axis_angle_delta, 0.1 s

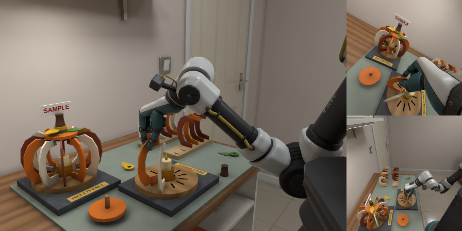R 458 -327 173, 16 9 -98, 82 -57 8, 0, tips 15 39 124, 16 54 126, 6 44 65, -10 42 58, -21 41 53. Base. Camera 279 320 422, 17 -95 -25, -98 -17 1

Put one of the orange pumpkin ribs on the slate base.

position: 0.0 0.0 -0.3; gripper: 0.0; thumb: 0.1 0.8 -0.3; index: 0.1 -0.7 -0.3; middle: 0.0 0.0 0.0; ring: 0.0 0.0 0.0; little: 0.0 0.0 0.0
base: 0.0 0.0 0.0
